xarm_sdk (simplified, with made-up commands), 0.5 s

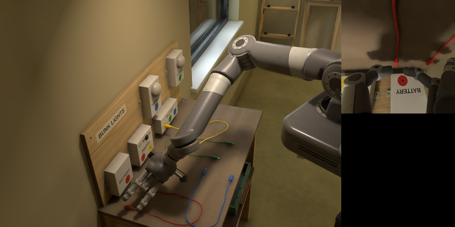R 540 413 35, 48 35 -81, -47 88 10, 23, tips 0 -25 158, 30 123 159, 0 22 160, -30 124 157. Camera -273 885 976, 66 -50 -56, -64 -76 -7
arm.set_servo_cartesian([540.2, 413.1, 35.3, 173.3, 35.8, -155.6])
arm.set_gripper_position(130)
arm.move_thumb(0.0, -24.7, 157.9)
arm.move_index(30.3, 122.7, 158.8)
arm.move_middle(0.0, 21.8, 159.8)
arm.move_ring(-30.3, 124.5, 157.3)

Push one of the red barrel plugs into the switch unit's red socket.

arm.set_servo_cartesian([546.9, 414.5, 10.3, 173.0, 35.7, -155.1])
arm.set_gripper_position(131)
arm.move_thumb(0.0, -25.2, 158.3)
arm.move_index(30.3, 125.2, 156.4)
arm.move_middle(0.0, 21.9, 159.7)
arm.move_ring(-30.3, 124.1, 157.5)
